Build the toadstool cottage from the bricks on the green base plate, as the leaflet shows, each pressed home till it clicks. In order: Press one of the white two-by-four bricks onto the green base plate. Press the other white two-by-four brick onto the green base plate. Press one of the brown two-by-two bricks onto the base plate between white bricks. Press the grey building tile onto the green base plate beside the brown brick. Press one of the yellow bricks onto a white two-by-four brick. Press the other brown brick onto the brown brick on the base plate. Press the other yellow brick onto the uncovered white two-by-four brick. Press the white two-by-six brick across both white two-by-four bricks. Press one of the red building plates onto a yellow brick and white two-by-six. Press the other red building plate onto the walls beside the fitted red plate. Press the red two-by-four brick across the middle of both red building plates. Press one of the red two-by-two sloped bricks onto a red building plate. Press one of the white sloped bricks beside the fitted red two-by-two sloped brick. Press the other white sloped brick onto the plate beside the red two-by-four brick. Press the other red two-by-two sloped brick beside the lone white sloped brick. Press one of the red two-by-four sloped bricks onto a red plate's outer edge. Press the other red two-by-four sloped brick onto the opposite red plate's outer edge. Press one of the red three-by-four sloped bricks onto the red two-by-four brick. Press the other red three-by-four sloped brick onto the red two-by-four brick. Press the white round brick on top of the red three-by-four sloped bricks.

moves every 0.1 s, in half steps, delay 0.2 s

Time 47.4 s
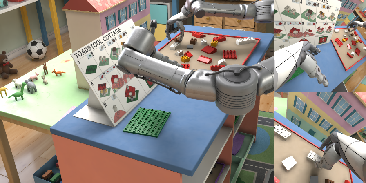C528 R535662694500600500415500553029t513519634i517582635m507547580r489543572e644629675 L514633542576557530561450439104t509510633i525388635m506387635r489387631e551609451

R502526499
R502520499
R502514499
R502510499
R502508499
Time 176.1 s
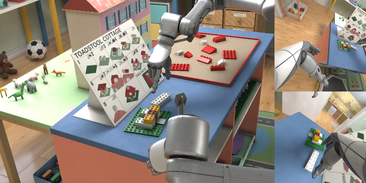C528 R509656557500600500443500418073t509490633i517610635m507547580r489543571e580598646 L512633423549557566584450480104t509510633i525388635m506387635r489387631e591608365

R503516503
R503514503
R503510501
R501508502
R501506502
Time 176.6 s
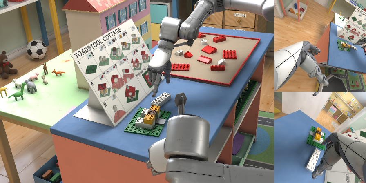C528 R509660557500600500443500418073t509490633i517610635m507547580r489543571e580600645 L512633423549557566584450480104t509510633i525388635m506387635r489387631e591608364

hold
R503504501
hold
hold
hold
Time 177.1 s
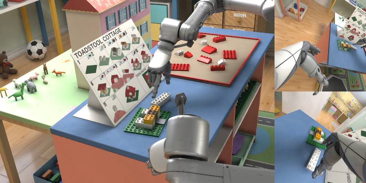C528 R508661557500600500443500418073t509490633i517610635m507547580r489543571e580601645 L512633423549557566584450480104t509510633i525388635m506387635r489387631e591608365

R501508502498508501500
R498516501497516499500
R501530502
R501540502500506500500
R501540502
R503534501t501504501i500498501
